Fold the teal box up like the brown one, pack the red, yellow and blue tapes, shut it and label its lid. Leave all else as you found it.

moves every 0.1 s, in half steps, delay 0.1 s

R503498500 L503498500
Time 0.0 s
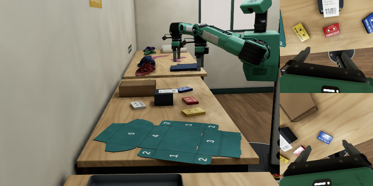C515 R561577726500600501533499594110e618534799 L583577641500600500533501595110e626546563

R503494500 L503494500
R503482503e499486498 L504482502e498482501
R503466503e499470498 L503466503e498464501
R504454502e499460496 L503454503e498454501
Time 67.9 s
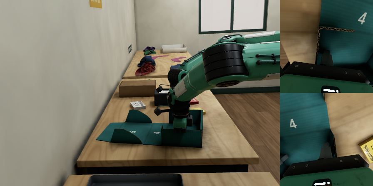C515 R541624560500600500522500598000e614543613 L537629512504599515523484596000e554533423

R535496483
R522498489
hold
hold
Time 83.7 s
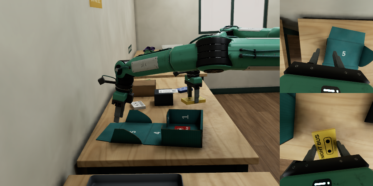C515 R565612600500600500473500596069e631532664 L472602518478597508522497597045e555530454

R477466433502470499500
R470484415500462500500
R468496404500458500500
R467496402500456500500e426500435
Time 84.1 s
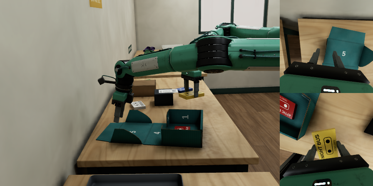C515 R560601587501600500453500588069e621529657 L472602518478597508522497597045e555530454

R468496404501456502500e426496426
R468496404500456503500e432498424
R468496404498456501500
R468496404498456501500
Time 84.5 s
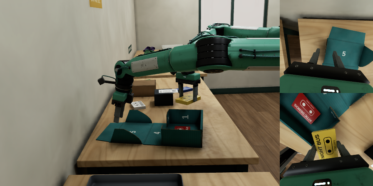C515 R553600567500600501427500568069e605528642 L472602518478597508522497597045e555530454

R468496404498456501500
R468496404500456500500e449508412
R466496405500458500500e453502408
R469496411498460501500
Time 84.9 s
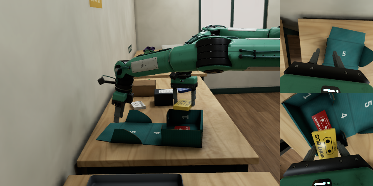C515 R545600546501600500408501540069e593530624 L472602517478597508522497597045e555530454

R483496446500474503500
R496496483
R503496500498500501500
R504498505
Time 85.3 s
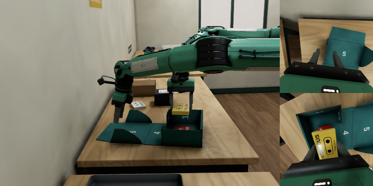C515 R541600533500600501402500522069e588530612 L472602517478597508522497597045e555530454

R503506503e499498498
R503538500
R503574500
R503590500
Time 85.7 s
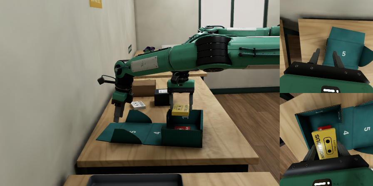C515 R541603533500600500402500522069e588530612 L472601517478597508522497597045e555529454

R501582502
R501564502
R504546502500500500516e498526488
R503522500
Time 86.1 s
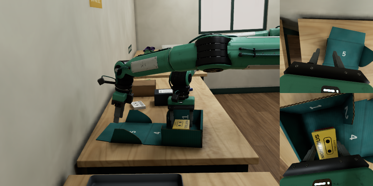C515 R541621533500600500402500522069e588541611 L472602517478597508522497597045e555529454

hold
hold
R501490502
R501454502
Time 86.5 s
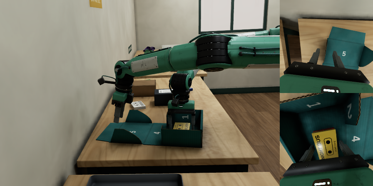C515 R541624533500600500402500522085e588542610 L472602517478597508522497597045e555529454

R503414503
R504400507e503448516
R506412519500502500500e508450522
R508440546500506500500
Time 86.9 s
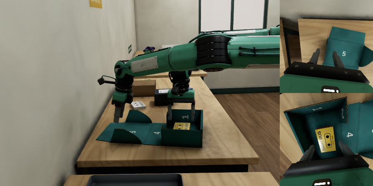C515 R541612534500600500402500522085e588535613 L472602517478597508522497597045e555529454

R511468575500510500500
R512488595500512500500
R513496602500514500500e540496574
R514500603500514500500e544496573
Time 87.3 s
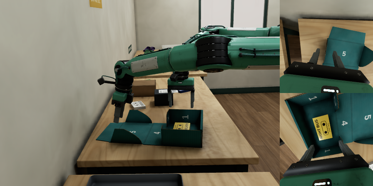C515 R543601548500600500404500528085e594530625 L472602517478597508522497597045e555529454

R516500605500514500500e547498570
R516502605502514499500e550504568
R513498605502514499500e549504561
R514500603500512500500e552502558
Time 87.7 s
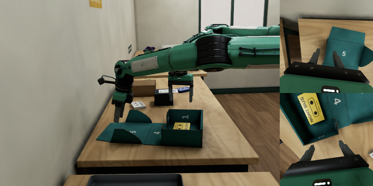C515 R545601571500600500408500539085e605529641 L472602517478597508522497597045e555529454

R514500603500512500503e556500557
R514500603500514500500e553506550
R514498603502514499500e552504545
R514498603503514500500e555500543
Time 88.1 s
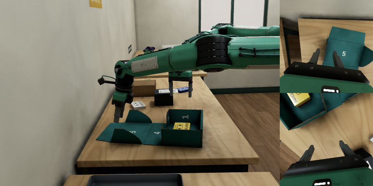C515 R548602593500600500412500547088e617529654 L472602518478597508522497597045e555529454

R516502602501514502500e554502538
R513500602500514500500
R512496603500512500500
R514500603500512500500
